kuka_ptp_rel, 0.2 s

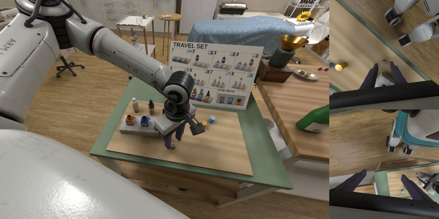R joints -8 136 44 118 -36 90 -130, 298 -224 348, 0 0 -100, 0 100 0, 128. L joints 106 32 -117 119 -87 68 -30, 367 115 58, 0 0 -100, -92 40 0, 44. Torso joints 318. Base. Head 27 48. Camera 140 36 506, 60 30 -74, 45 -89 0

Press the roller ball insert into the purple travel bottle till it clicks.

L: PTP_REL {A1 -1.60, A2 -0.42, A3 -0.89, A4 -0.63, A5 -1.81, A6 -1.01, A7 0.34}
L: GRIP(3.5)
